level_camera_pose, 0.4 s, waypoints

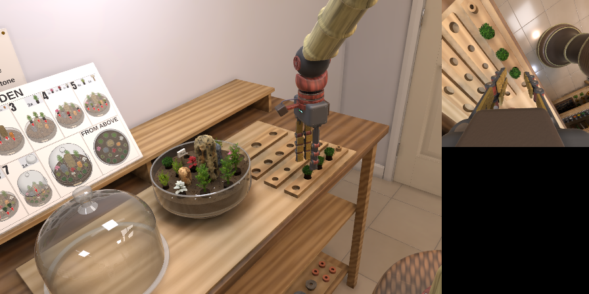R 192 557 844, 0 100 0, 29 0 -96, 42. Camera 644, -5 51 86, 100 9 0
R548639461500600500529500404042

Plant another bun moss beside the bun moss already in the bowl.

R548645461500600499529499404025
